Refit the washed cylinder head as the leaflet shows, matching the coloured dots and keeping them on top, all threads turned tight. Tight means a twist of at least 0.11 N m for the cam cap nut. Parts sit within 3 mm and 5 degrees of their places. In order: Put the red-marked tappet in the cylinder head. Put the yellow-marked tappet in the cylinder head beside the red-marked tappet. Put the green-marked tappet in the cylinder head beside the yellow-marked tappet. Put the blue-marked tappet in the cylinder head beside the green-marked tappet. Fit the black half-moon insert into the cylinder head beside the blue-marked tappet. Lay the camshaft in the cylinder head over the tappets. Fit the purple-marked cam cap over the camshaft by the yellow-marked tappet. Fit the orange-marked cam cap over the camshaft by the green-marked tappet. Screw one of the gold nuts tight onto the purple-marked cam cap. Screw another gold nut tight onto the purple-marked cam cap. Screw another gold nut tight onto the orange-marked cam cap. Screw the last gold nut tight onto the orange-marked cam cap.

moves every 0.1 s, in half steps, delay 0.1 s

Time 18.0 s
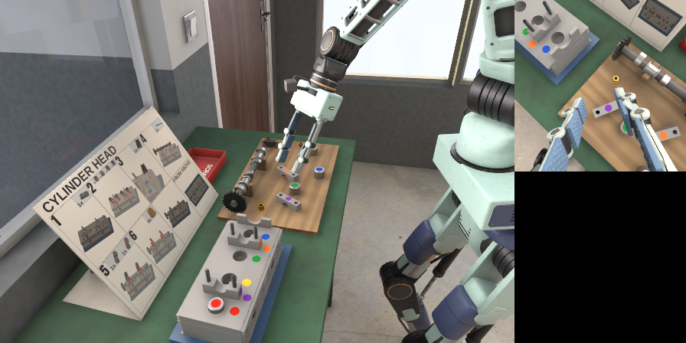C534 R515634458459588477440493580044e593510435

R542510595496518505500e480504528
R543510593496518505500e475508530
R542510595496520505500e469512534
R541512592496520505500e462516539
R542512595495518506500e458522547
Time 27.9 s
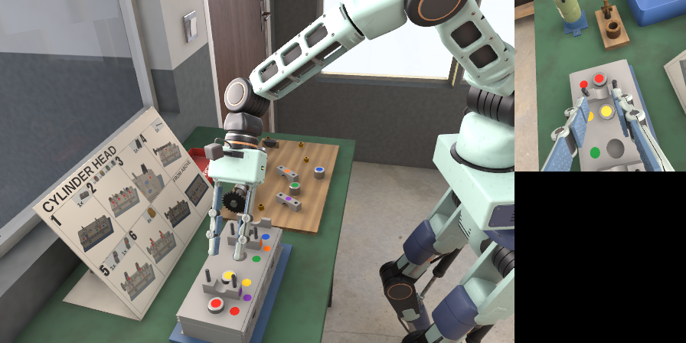C534 R480634386483578440404501528036e566532417

R533476575505500498500e522472519
R540494589508500497500
R540506594509500495500
R541514596509500495500
R541516596511500496500
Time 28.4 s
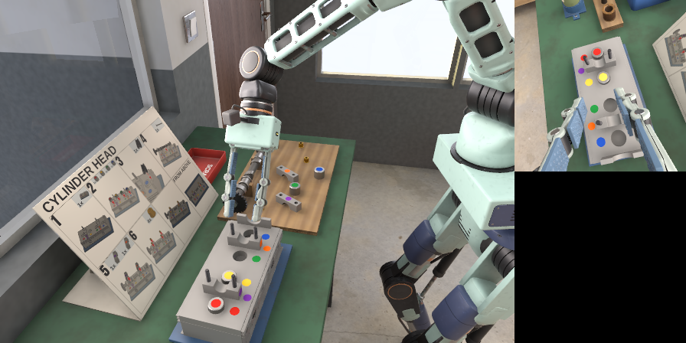C534 R489628406484582445404500529044e572525423

R540514594511500496500
R541514592508500497500e500494518
R543516593508500497500
R541516592511500496500
R541516596511500496500
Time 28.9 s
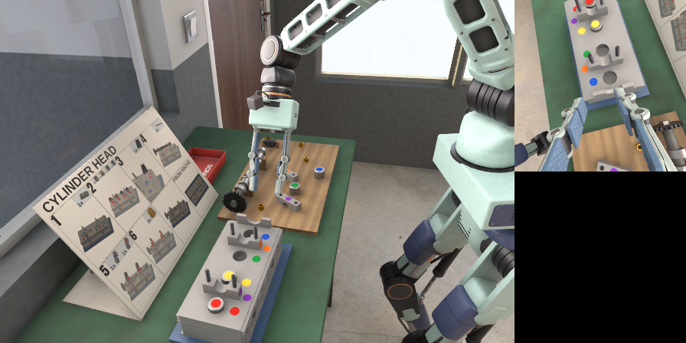C534 R500632432485586451404500529044e573522429

R538518593511500496500
R540522594511500496500
R540526589511500496500
R540536589511500496500e476516522
R535544585511500496500e470522521
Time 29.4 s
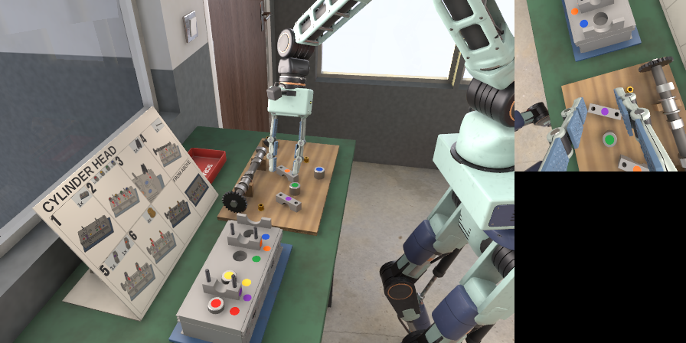C534 R511638458487591460404500530044e571522437

R527550566508500497500e468524520
R521552545505502498500e468526516
R512544526
R504528511503500499500
R501514503
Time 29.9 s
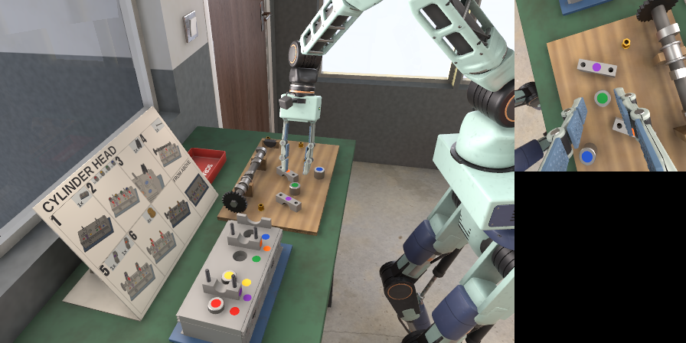C534 R518651474489593465405500530044e563529443

hold
hold
hold
R500508496
R497520492
R496532489
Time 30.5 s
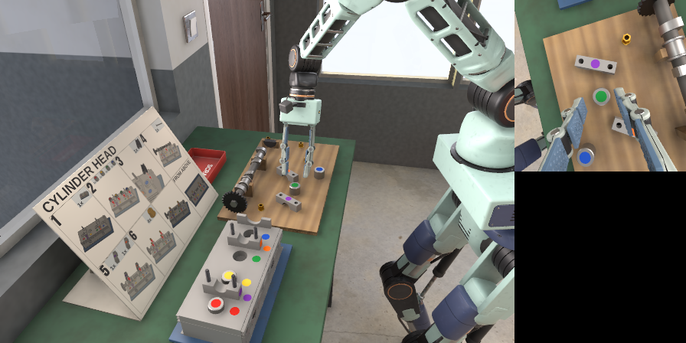C534 R518653474489593466405500530044e561530443

R495534487
R498528490
R499518493
R499508497
hold
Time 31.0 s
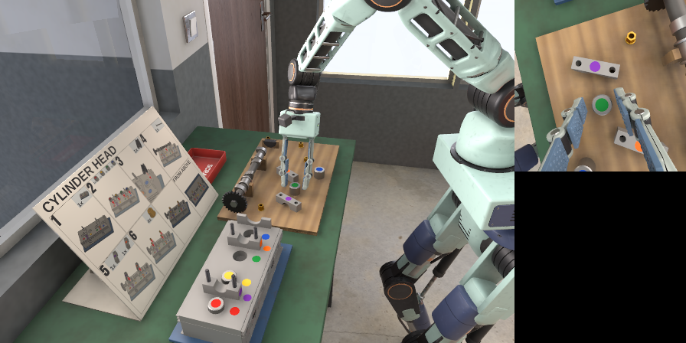C534 R517661471490593465405500530044e558533443

hold
R500500500500500500475
hold
hold
hold
hold
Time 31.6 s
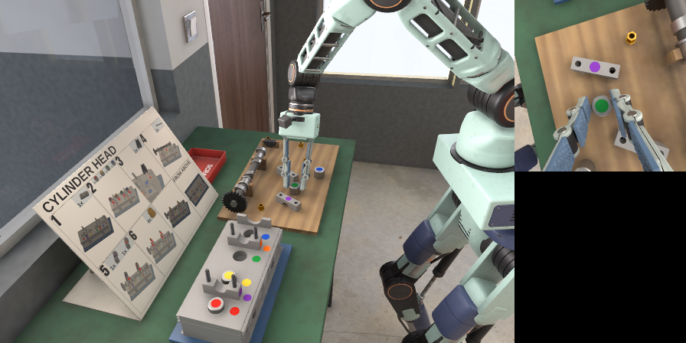C534 R517661471489593465405500530029e558533443

hold
hold
hold
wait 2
R500484500
R500464500
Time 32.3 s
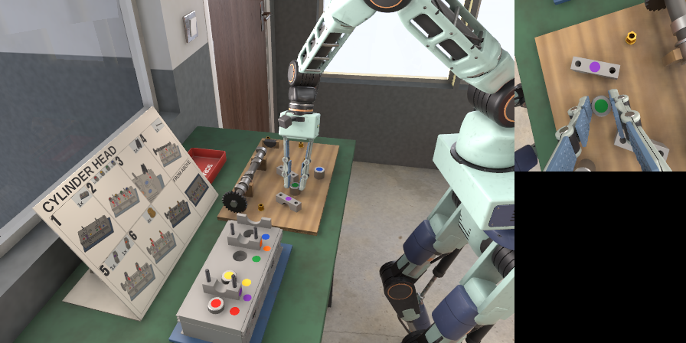C534 R517661471489593465405500530028e558533443

R499444497
R495432491
R487428472
R476436451e538472467
R468444432e535478459
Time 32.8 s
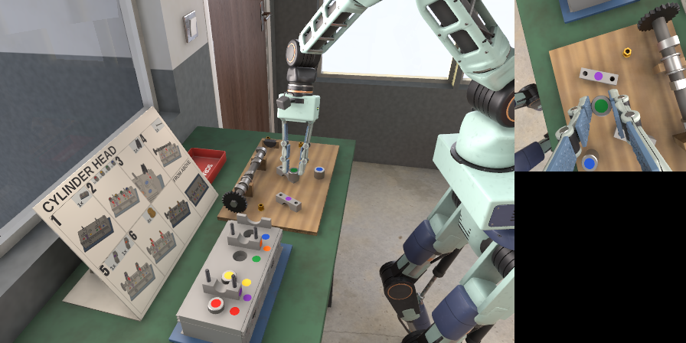C534 R516646468489593466405500530028e567525439

R462452420e531484462
R459458412e526488464
R458466410e521492465
R457472409499498502500e515498467
R456474406e512502466
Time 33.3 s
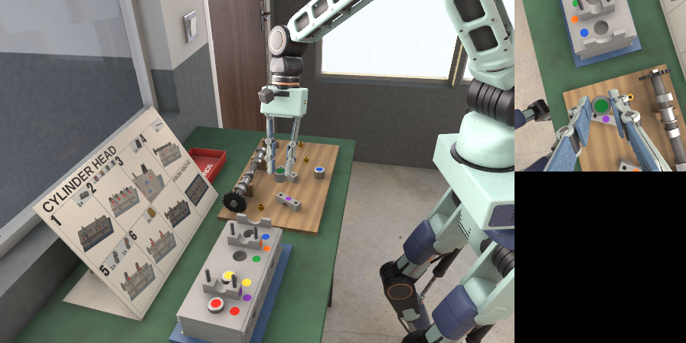C534 R506633447490594466405501530028e575521429

R456474404497500501500e507506466
R457476407e504508469
R458478410e499512469
R457478409e496516467
R457484409e491520467
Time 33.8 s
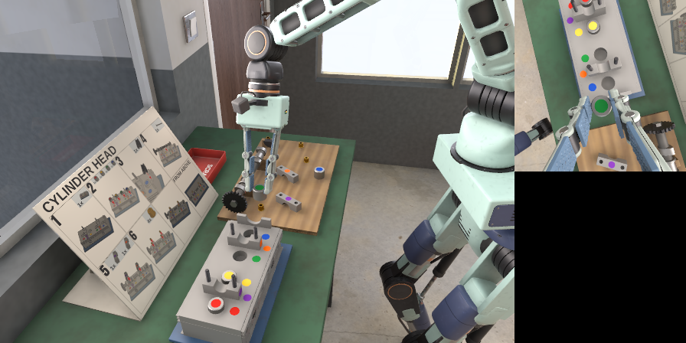C534 R494626421490593466404501529028e576523419

R459496412e487524467
R467514429e484526473
R475534449e482526478
R488552474e480524486
R496560494e482522492
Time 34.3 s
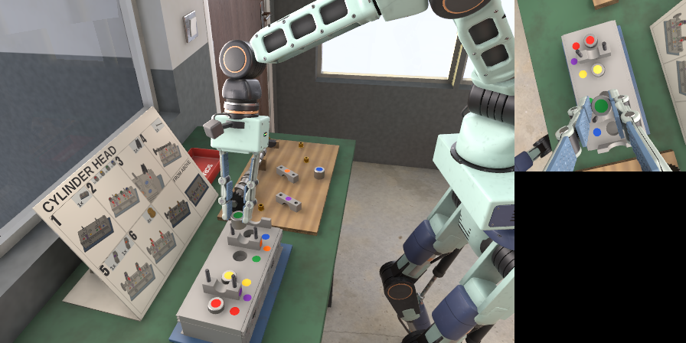C534 R484628400490593466404501529028e572530411

R501550503499500502500e485516495
R501532503
R501514503
hold
R500500500
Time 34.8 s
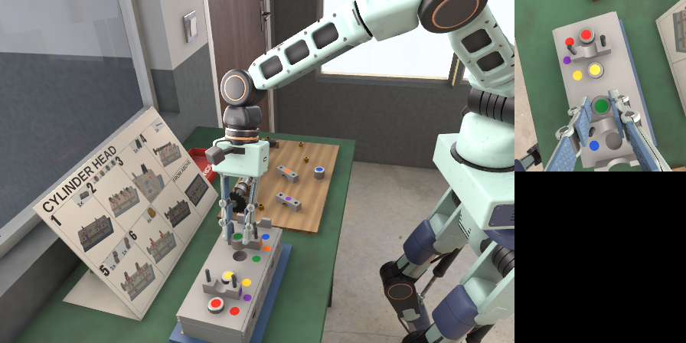C534 R484639399490593465404500529028e568534409

hold
R500502500
R500514500
R500526500
R500532500499500497500
R499532502
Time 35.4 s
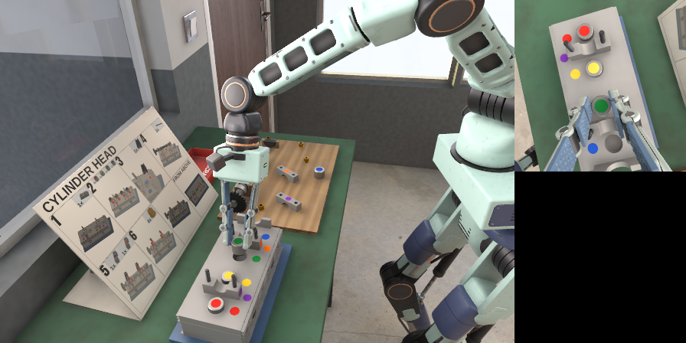C534 R484643399490593465404501529028e567535409

R499528502
R500522500
R500518500
R500516500
R500510500
